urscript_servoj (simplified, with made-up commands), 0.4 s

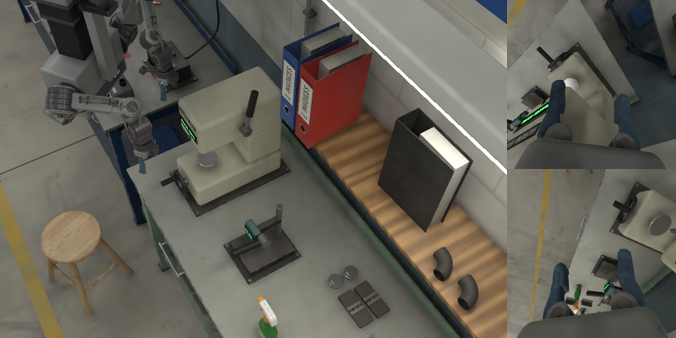R joints 153 27 27 102 56 -47 -32, 390 -266 437, 0 0 -100, 0 100 0, 72. L joints 158 7 48 117 32 -48 20, 305 64 437, 0 0 -100, 0 100 0, 72. Torso joints 728. Base. Camera 1173 -1263 2021, -22 56 -80, 93 36 0
right: servoj([2.6632, 0.4700, 0.4737, 1.7772, 0.9762, -0.8161, -0.5531])
right: rq_move(0)
left: servoj([2.7604, 0.1196, 0.8392, 2.0427, 0.5540, -0.8410, 0.3519])
left: rq_move(0)
set_torso([0.728])
set_base([0.000, 0.000, 0.0000])

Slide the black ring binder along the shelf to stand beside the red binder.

right: servoj([2.6688, 0.4666, 0.4731, 1.7723, 0.9808, -0.8249, -0.5581])
left: servoj([2.7685, 0.1218, 0.8417, 2.0370, 0.5575, -0.8547, 0.3486])
set_torso([0.772])
